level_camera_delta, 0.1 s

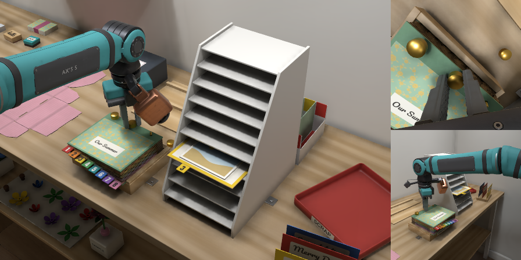R -176 788 1030, 0 100 0, 93 0 35, 20. Base. Camera 884, -1 62 78, 100 2 0

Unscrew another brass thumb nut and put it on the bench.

R500500500500425500480 B500500500
